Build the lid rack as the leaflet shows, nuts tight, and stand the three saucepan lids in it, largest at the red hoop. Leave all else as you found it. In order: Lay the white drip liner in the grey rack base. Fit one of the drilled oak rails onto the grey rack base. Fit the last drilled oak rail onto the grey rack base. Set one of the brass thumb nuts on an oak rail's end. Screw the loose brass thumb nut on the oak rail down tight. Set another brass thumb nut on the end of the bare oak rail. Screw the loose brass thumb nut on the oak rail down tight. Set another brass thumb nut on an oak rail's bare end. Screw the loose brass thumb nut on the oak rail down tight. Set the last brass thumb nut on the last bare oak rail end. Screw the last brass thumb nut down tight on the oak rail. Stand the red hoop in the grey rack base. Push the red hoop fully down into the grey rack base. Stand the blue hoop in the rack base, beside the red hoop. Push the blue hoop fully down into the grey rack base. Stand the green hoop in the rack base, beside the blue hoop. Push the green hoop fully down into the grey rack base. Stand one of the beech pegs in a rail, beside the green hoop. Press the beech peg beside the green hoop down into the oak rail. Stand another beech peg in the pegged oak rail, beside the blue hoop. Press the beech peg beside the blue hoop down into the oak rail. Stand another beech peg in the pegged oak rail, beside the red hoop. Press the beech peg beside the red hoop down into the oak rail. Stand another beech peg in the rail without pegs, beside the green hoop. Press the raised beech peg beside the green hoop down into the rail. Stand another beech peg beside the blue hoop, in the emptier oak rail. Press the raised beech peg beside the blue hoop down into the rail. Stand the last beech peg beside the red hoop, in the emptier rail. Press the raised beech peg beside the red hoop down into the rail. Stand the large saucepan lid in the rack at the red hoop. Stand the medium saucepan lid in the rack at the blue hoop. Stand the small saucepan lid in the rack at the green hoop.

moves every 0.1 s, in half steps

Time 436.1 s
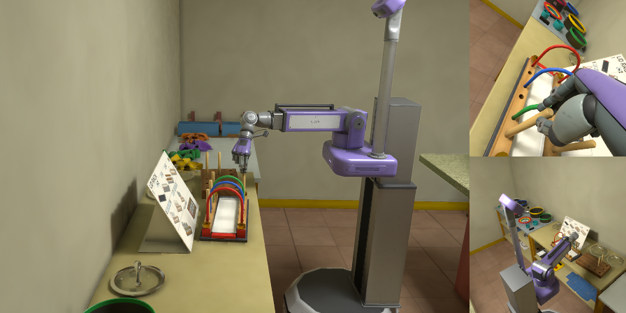C517 R513660713497600496475496403006t516538621i524559622m507560623r492529564l483531557e541612749

R500446504508500495500r499500500l499500500
R499444512508500495500i500501500m500501500r500500499l501500500
R497464520t500498500i500502500m500502500r500500501l501500502
R498488526t499493500i500508500m500506499r500501505l501500504
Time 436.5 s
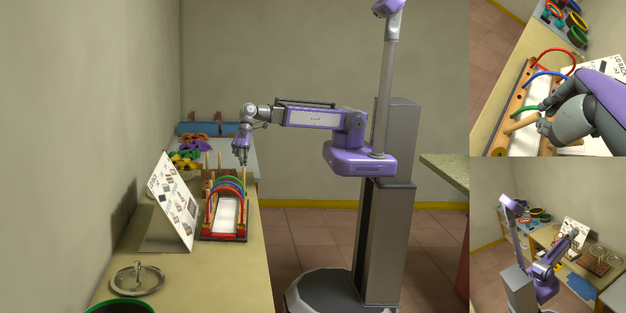C517 R512652715500600501475501403009t516537621i524560622m507562624r492529564l482531557e540604749

R498500524t499492500i500508500r500501506l500500507
R499510516t500494501i499506500l500501510
R501514508i499502500r500500506l500501505
R502520502i500500499r500500505
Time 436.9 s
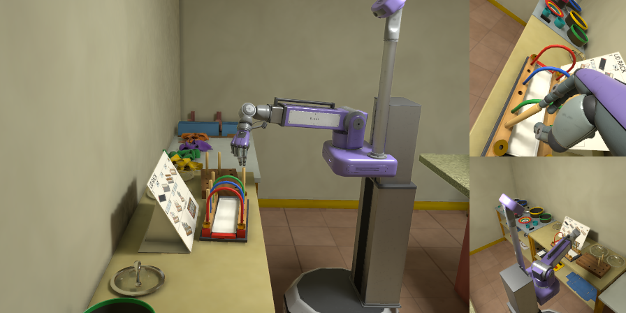C517 R512653718500600501475501403023t515529622i524568623m507567622r492530572l482531565e539605752

R502524502t500499500i500499500r500500504l500501502
R500526502r499502504l500501505
R500530502
R498534502l500500504
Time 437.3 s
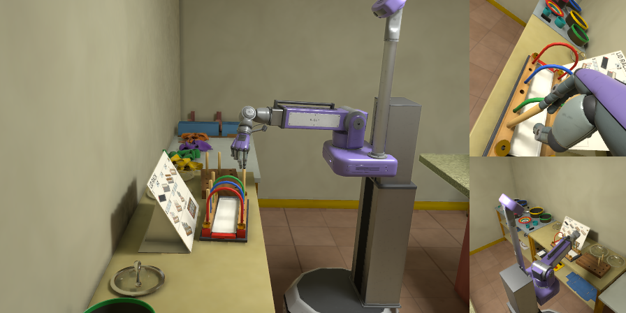C517 R512657718500600500475500403022t515528622i523565623m507567622r491531577l482532569e539609752

R500536502
R500538504i500503500
R500536502
R498528502
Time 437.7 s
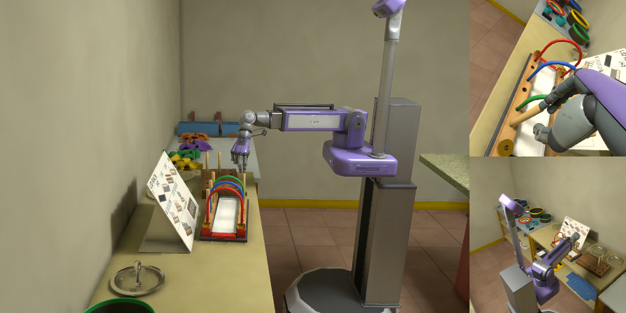C517 R512661718500600499475499403022t515528622i523564622m507567622r491532578l482532570e539612752

Ri501504501
R498524504i501506501
hold
Ri501507501
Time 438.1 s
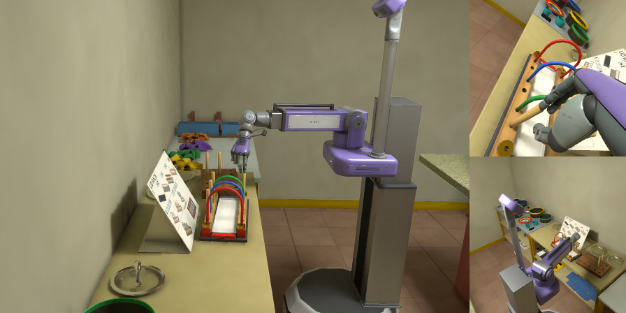C517 R512661718500600498475498403022t515528622i523564622m507567622r491532578l482532570e539613752

R498512502
R498490502i501507501
R493470517504502500500i501506501
R487452541502506500500i500502500
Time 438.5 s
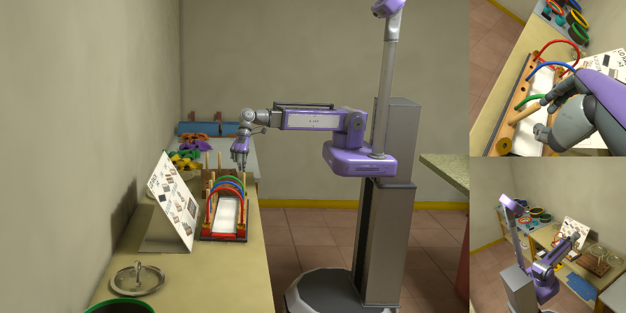C517 R511658720500600500474500403026t515528622i525571623m507567622r491532578l482532570e539610753

R475456576502514500500i499497500
R463480609502520500500i499496500
R455498631500524500500
R454506642500526500500i500498500
